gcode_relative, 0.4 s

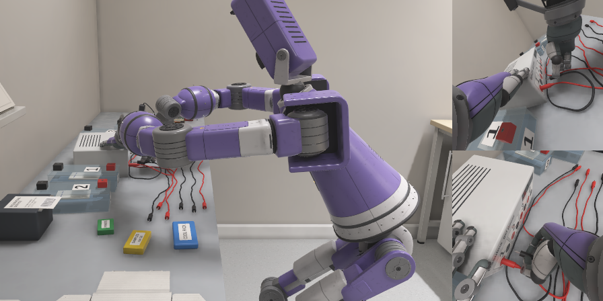R 600 -229 30, 23 56 -80, 27 -82 -50, 0, tips 18 35 106, 18 56 108, 6 45 63, -10 43 56. L 643 -128 54, 15 -17 -97, -60 77 -23, 35, tips 56 -104 75, 27 -148 90, 5 -160 93, -17 -150 91. Base. Camera 175 1250 518, 9 -96 -27, -99 -10 4

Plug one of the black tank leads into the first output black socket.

T1 G91 G1 X0.6 Y-0.7 Z-0.7 A0.0 B0.0 C0.0 S0.6
T1 M100 (index) 0.2 -1.0 -0.2
T2 G91 G1 X-0.6 Y-0.3 Z-1.2 A0.0 B0.0 C0.0 S20.6
T2 M100 (index) -0.4 3.5 3.8
T2 M100 (middle) -0.6 2.8 3.0
T2 M100 (ring) -0.4 2.6 2.8
